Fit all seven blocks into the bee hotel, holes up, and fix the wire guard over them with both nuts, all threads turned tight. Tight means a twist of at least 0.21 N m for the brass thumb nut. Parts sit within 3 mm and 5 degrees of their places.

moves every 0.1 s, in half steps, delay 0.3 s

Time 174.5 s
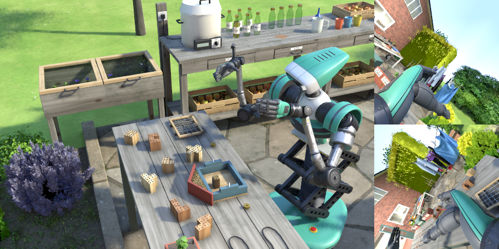C531 R542724757511491401402514488096t515488623i521606624m504606625r487607622l472604602e577808791 L569707639405488527521539590096t515512623i521394624m504394625r487393622l472396602e648798618

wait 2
Li501500500r500511501l500502501
Li502500500m501500500r500542494l502524507
Lm502500500r502563467l506554496
Lr503549448l507560467
Li501500500l504536455
Ll501509467
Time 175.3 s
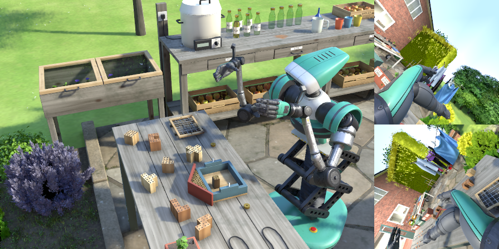C531 R542724757511491401402515488096t515488623i521606624m504606625r487607622l472604602e577808791 L569707639405488527521539590096t515512623i523395624m505394625r488440612l475426609e648798618

Ll500499486
Lr500499495l501499494
hold
Ri501500500r500489501l500498501 Lr500500498
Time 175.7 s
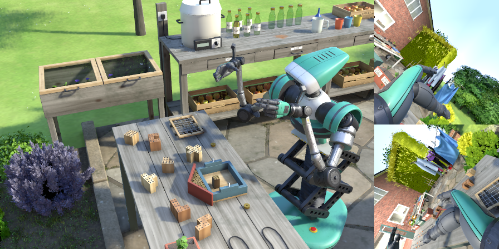C531 R542724757511491401402515488096t515488623i521606624m504606625r487607622l472604602e577808791 L570706639405488527521539590096t515512623i524395624m506394625r490461570l478462563e648798618

Ri502500500m501500500r500458494l502476507 Lr500500499
Rm502500500r502437467l506446496
Rm502500500r503452448l507440467
Ri501500500l504464455
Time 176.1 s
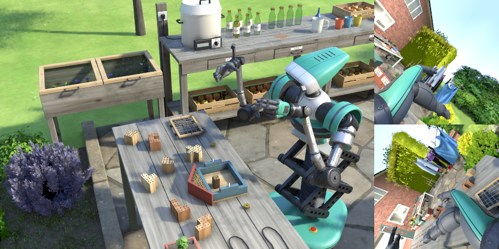C531 R542724757511491401402515488096t515488623i522605624m504606625r487588622l472596606e577808791 L569706639405488527521539590096t515512623i524395624m506394625r490460567l479461560e648798618

Rl501491467
Rl500501488
Rr500500495l501500495
R501494501l501501496 L501494501e492502512
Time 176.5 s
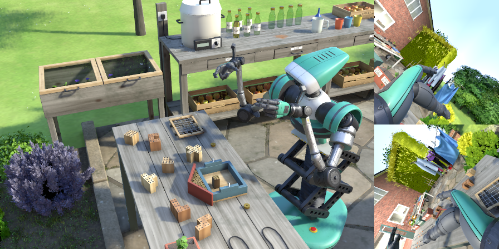C531 R542724757511491401402515488096t515488623i524605624m506606625r490540571l478538565e577808791 L569706639405488527521539590096t515512623i524395624m506394625r490460566l479461559e648798618

R503482503e512484513 L504480504e482502535
R506466502499500501500e522468520 L507462504499500501500e479494554
R506452505e527456521 L507450504e482480559
R504444504e521446521 L506444502e482468559
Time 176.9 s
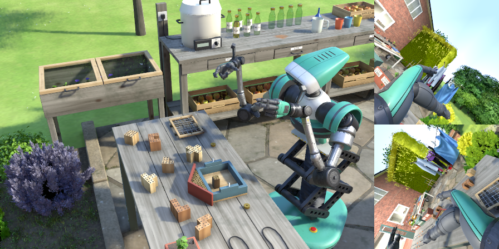C531 R543722757511491401402515488096t515488623i524605624m506606625r490540566l479539560e578807792 L570705639405488527521538590096t515512623i524395624m506394625r490460566l479461559e646798621

R501444501e518444522 L501444501e485462553
R499452499e519450514 L499452499e496464544
R499456499e519454509 L497456500e500464540
R500458497e517456507 L499458499e504464538
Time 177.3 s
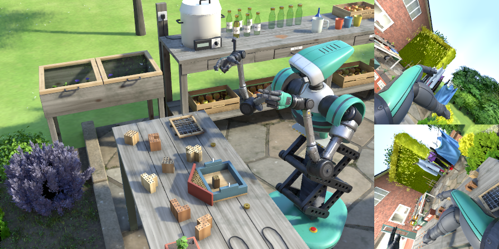C531 R544711758511490401402514487096t515488623i524605624m506606625r490540566l479539559e582796797 L571693640405488528521539590096t515512623i524395624m506394625r490460566l479461559e642791633

R500458500e517456507 L500460500e505464537
R500458500e517456507 L499460499e504464535
R499458499e516456509 L499460499e502462537
R499460499e516456509 L499460499e502462537
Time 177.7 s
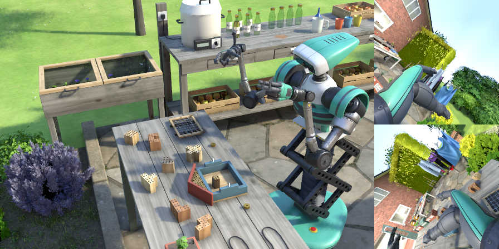C531 R543702758511490401402514487096t515488623i524605624m506606625r490540566l479539559e586786799 L571684640405488528521539590096t515512623i524395624m506394625r490460566l479461559e642783640

R497462500e516456509 L497462497e501462541
R499468499e520460507 L496468499e503466545
R497480497501500499500e519470506 L496482499e503476545
Re513486506 Le498490536
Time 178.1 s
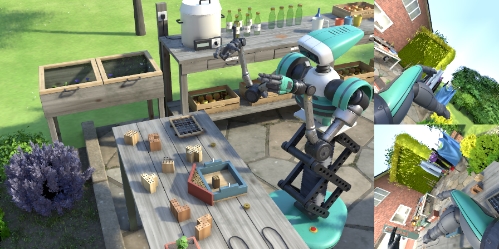C531 R543693758511490401402514487096t515488623i524605624m506606625r490540566l479539559e589777801 L570676639405488528521539590096t515512623i524395624m506394625r490460566l479461559e642775648

hold
hold
R499496499 L499496499
hold
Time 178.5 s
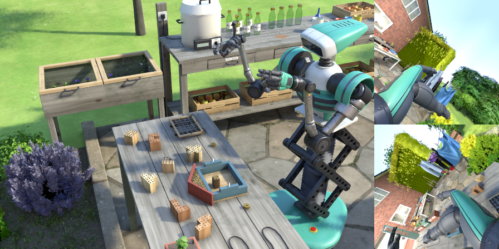C531 R543691758511491401402515487096t515488623i524605624m506606625r490540566l479539559e592773802 L570674639405488528521539590096t515512623i524395624m506394625r490460566l479461559e643772655

hold
B503499498
B509498495
L497500500501500499500 B517497492
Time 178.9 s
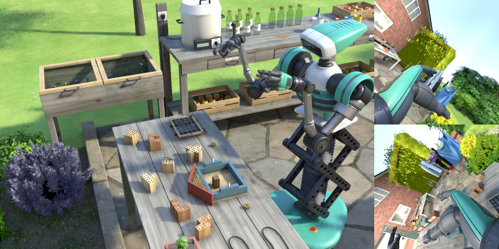C531 R542691757511491401402515487096t515488623i524605624m506606625r490540566l479539559e592773802 L569674639405488528521539590096t515512623i524395624m506394625r490460566l479461559e642772655

B523496489
B528494485
B533493483
B537493481
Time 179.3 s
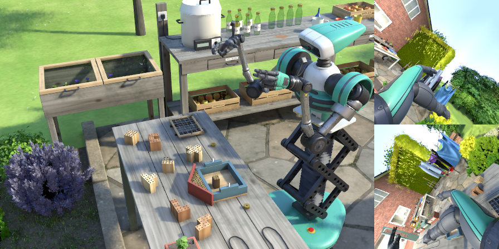C531 R538691758509491401402514490096t515488623i524605624m506606625r490540566l479539559e587773801 L563673640405488529523539589096t515512623i524395624m506394625r490460566l479461559e635772654

B539492479
B541491478
B543491478
B544491477
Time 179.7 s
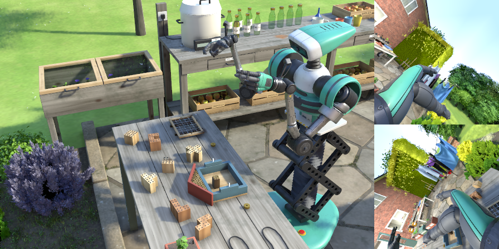C531 R525691760504491401401515495096t515488623i524605624m506606625r490540566l479539559e577773801 L543674641407488535528538588096t515512623i524395624m506394625r490460566l479461559e616772651

B543491477
B541491479
B538492481
B534493482
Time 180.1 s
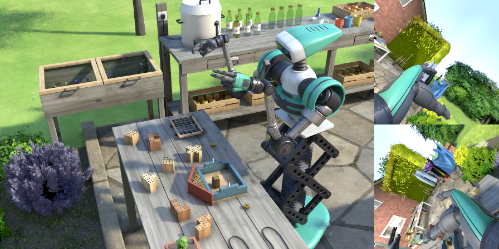C531 R509691764497491400401515501096t515488623i524605624m506606625r490540566l479539559e565773801 L520674643409488541534538586096t515512623i524395624m506394625r490460566l479461559e594772649

B530494484
B524495487
B519497490
B512498494
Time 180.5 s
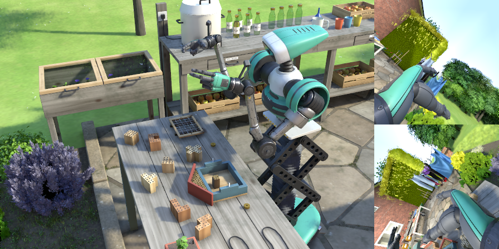C531 R497691768492491401401515507096t515488623i524605624m506606625r490540566l479539559e554773802 L501674647412488545538538584096t515512623i524395624m506394625r490460566l479461559e576772649

B506499497
hold
hold
hold
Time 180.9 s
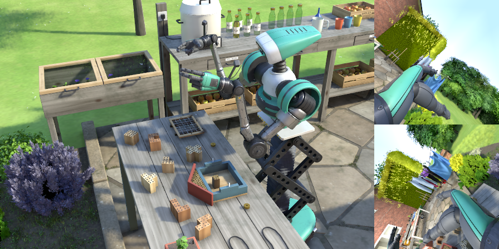C531 R492691769490491401401515509096t515488623i524605624m506606625r490540566l479539559e550773803 L493674648413488547540538583096t515512623i524395624m506394625r490460566l479461559e568772649

hold
hold
L498510493500496497500e509504481
L499526486499492492500e517508459
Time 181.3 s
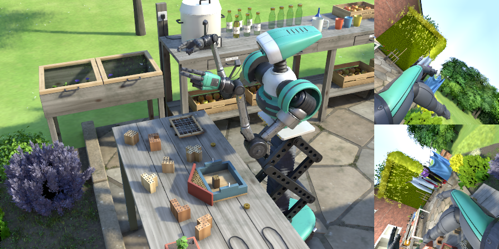C531 R493691770490491401401514509096t515488623i524605624m506606625r490540566l479539559e550773803 L495673649413488547540539583096t515512623i524395624m506394625r490460566l479461559e569772649

L495552472498486485500e534512434
L490576457497480476500e549512418
L487590448498476472500e556508416
L488596447500472470500e548510446
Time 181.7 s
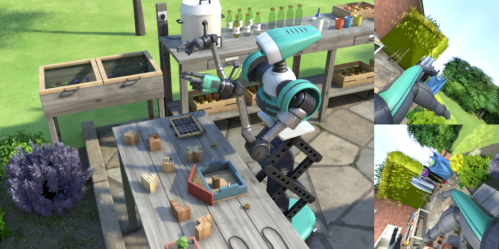C531 R493691770490491401401515509096t515488623i524605624m506606625r490540566l479539559e550773803 L494679645410494542537537585096t515512623i524395624m506394625r490460566l479461559e572774641

L488596450500472470500e535516478
L487594451500474470500e527518497
L486594450501474469500e521516503
L485594447504472469500e517512505
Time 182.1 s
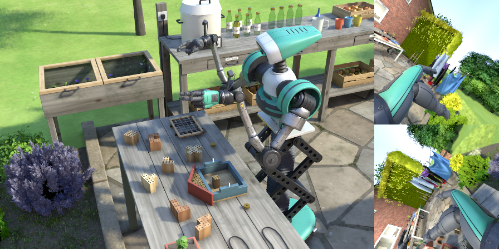C531 R493691769490491401401515509096t515488623i524605624m506606625r490540566l479539559e550773803 L491699634404513524527530591096t515512623i524395624m506394625r490460566l479461559e582776630

L485594447505472470500e512510505
L484594449505472470500e507508507
L484594449507474471500e503508508
L486594450507474471500e501504508
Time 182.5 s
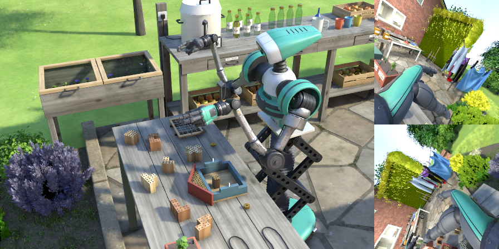C531 R493691770490491401401515509096t515488623i524605624m506606625r490540566l479539559e550773803 L488720622406533506515524596096t515512623i524395624m506394625r490460566l479461559e586779630

L484596449508472473500e495502509
L484594449510472474500e489498509
L484594449511472472500e484494510
L484594446512472471500e480490504
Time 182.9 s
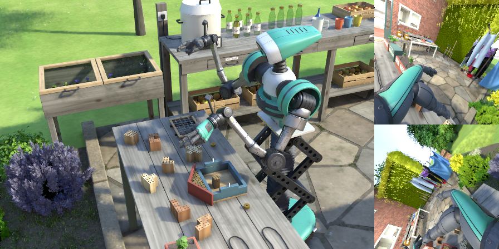C531 R493691770490491401401515509096t515488623i524605624m506606625r490540566l479539559e550773803 L485740611415551491500517599096t515512623i524395624m506394625r490460566l479461559e587781632

L483594447514474472500e478482491
L484594446514474475500e478478486
L485594444514472475500e471476493
L484594446516472476500e464470492
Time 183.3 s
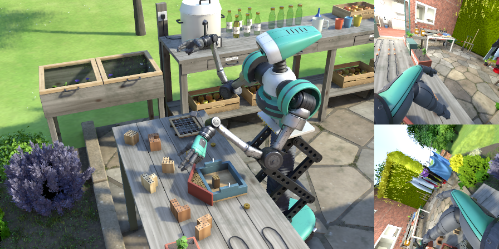C531 R493691770490491401401515509096t515488623i524605624m506606625r490540566l479539559e550773803 L482761599429568481483509598096t515512623i524395624m506394625r490460566l479461559e583779632

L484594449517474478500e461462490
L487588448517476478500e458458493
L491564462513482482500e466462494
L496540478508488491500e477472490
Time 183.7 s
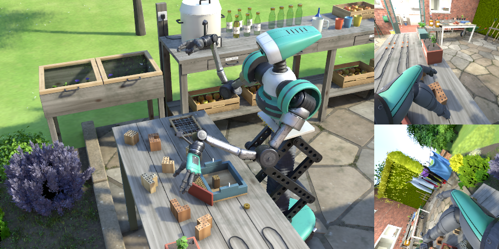C531 R493691770490491401401515509096t515488623i524605624m506606625r490540566l479539559e550773803 L479781588446581477465503594096t515512623i524395624m506394625r490460566l479461559e576772630

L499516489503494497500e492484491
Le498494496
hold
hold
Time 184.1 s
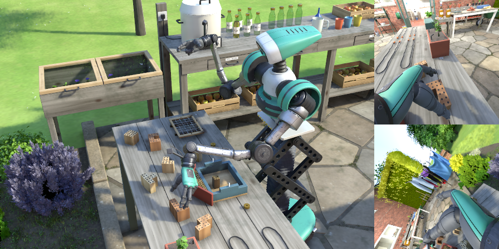C531 R493691770490491401401515509096t515488623i524605624m506606625r490540566l479539559e551773803 L478791582455586478456500590096t515512623i524395624m506394625r490460566l479461559e571766629

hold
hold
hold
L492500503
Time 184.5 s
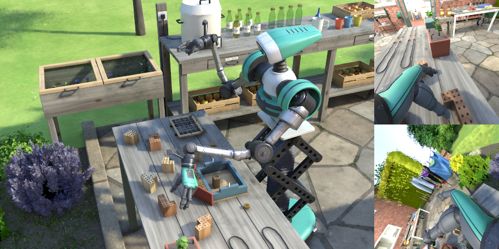C531 R493691770490491401401515509096t515488623i524605624m506606625r490540566l479539559e551773803 L478791582455586478456500590096t515512623i524395624m506394625r490460566l479461559e571766629

L481500510501502499500
L462498519501506499500
L449496527500506500500
L456496525500506500500
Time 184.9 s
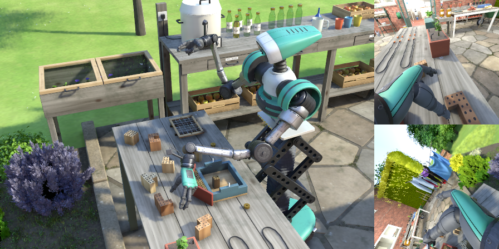C531 R493691770490491401401515509096t515488623i524605624m506606625r490540566l479539559e551773803 L476791583455587479457500590096t515512623i524395624m506394625r490460566l479461559e570765629

L473498516
L488498505
hold
hold
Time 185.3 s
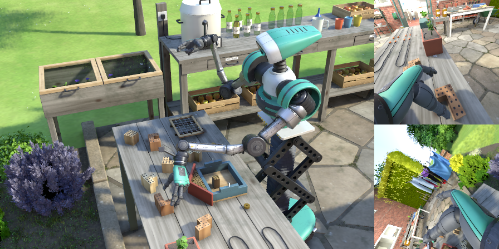C531 R493691770490491401401515509096t515488623i524605624m506606625r490540566l479539559e551773803 L467791587455587481460500592096t515512623i524395624m506394625r490460566l479461559e563759633

hold
L495498503
L489496506
L478490513499498501500
L470490516
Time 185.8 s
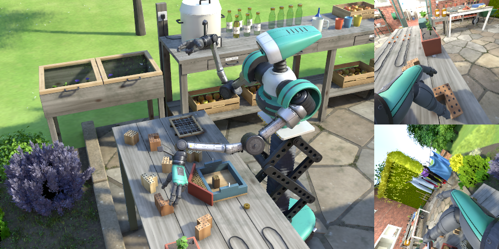C531 R493691770490491401401515509096t515488623i524605624m506606625r490540566l479539559e551773803 L467791588455587481460500592096t515512623i524395624m506394625r490460566l479461559e562758634

L473488516
L484492510
L493496505
hold
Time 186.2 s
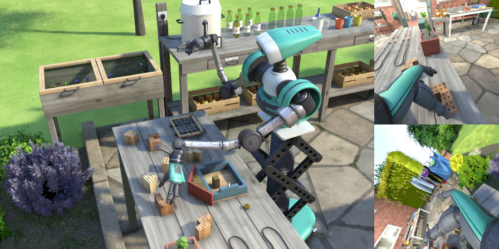C531 R493691770490491401401515509096t515488623i524605624m506606625r490540566l479539559e551773803 L462789590454587480459500591096t515512623i524395624m506394625r490460566l479461559e557751638

hold
hold
L500512500499498499500
L500526500
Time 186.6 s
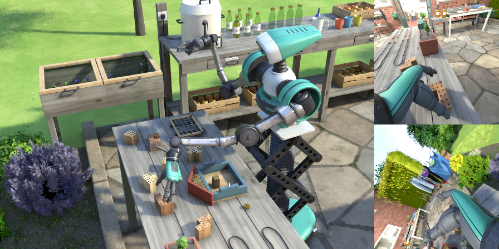C531 R493691770490491401401515509096t515488623i524605624m506606625r490540566l479539559e551773803 L460789591454587480459500591096t515512623i524395624m506394625r490460566l479461559e556750638

L500540500
L501546499
L501538499
L501526501
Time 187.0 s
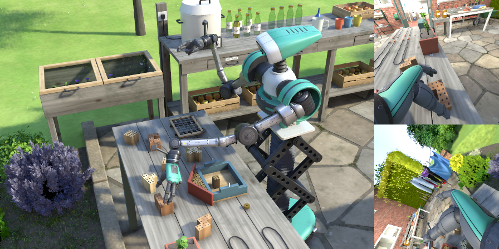C531 R493691770490491401401515509096t515488623i524605624m506606625r490540566l479539559e551773803 L460794591455587479459501591096t515512623i524395624m506394625r490460566l479461559e555749640

L500512503
L501506501
hold
hold
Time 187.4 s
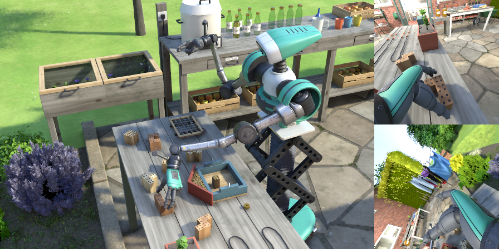C531 R493691770490491401401515509096t515488623i524605624m506606625r490540566l479539559e551773803 L460800591455587479459501591096t515512623i524395624m506394625r490460566l479461559e555748641

Lt500495501i500508501m500505500
hold
Lt500495501i500506500m500505500
Lt500494500i500505500m500505500
Lt500494500i500506500m500505500
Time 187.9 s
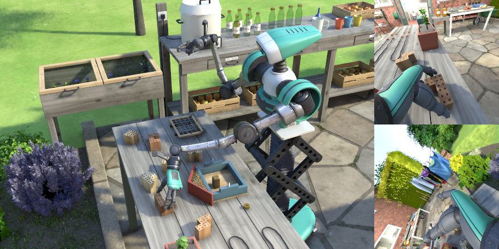C531 R493691770490491401401515509096t515488623i524605624m506606625r490540566l479539559e551773803 L460800591455587479459501591093t515508624i524402625m506398625r490460566l479461559e555748641

L500498500t500500501i500500501m500505500
Li500499500m500505500
Lt500497500i500501500m501500500
Lt500490501i500505500m500501500r500499499l500500499
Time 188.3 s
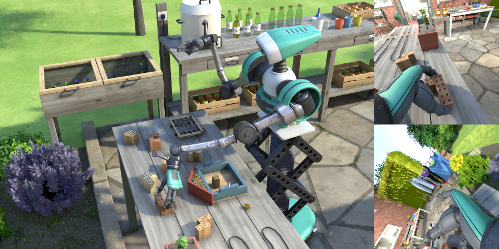C531 R493691770490491401401515509096t515488623i524605624m506606625r490540566l479539559e551773803 L460800591455587479459501591087t515506624i524404625m506403625r490460566l479461559e555748641

Lt500485501i500507501m500504500r500500497l500500498
Lt500484502i499509501m500508500l501500497
Lr500500497
Li499510501r500500497l501500497
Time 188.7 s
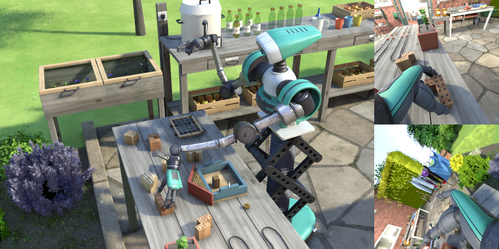C531 R493691770490491401401515509096t515488623i524605624m506606625r490540566l479539559e551773803 L460800591455587479459501591085t515504624i524404625m506403625r490460565l479461558e554748641

Lt501485501m500508500r500500497
Lr500500497l500500498
Lr500500497l500500498
hold
